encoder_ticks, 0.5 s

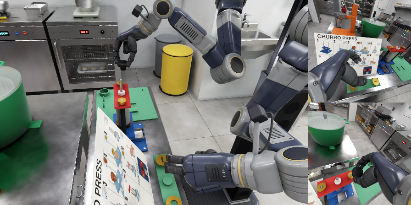R joints -67 51 60 110 -54 -84 29, 511 -109 332, 23 26 -94, 73 -68 -1, 32, tips 15 22 124, 25 67 126, 6 69 125, -10 42 56, -22 41 51. L joints -1 15 61 106 49 -114 -15, 387 287 251, 7 -74 -67, -100 -9 0, 59, tips 15 -9 124, 23 -84 125, 6 -84 125, -10 -41 66, -21 -39 60. Torso joints 676. Base. Camera 532 580 643, -17 -79 -59, -98 18 4
1284,2628,2736,3302,1436,1091,2383,32,15,22,124,25,67,126,6,69,125,-10,42,56,-22,41,51,2041,2220,2744,3256,2608,753,1873,59,15,-9,124,23,-84,125,6,-84,125,-10,-41,66,-21,-39,60,676,0,0,2048

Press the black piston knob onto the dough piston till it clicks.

1245,2683,2662,3161,1285,1083,2599,17,18,55,113,22,50,120,5,52,119,-10,42,56,-21,40,52,2040,2219,2744,3257,2608,754,1873,59,15,-8,124,23,-84,125,6,-84,125,-10,-41,65,-21,-39,60,676,0,0,2048
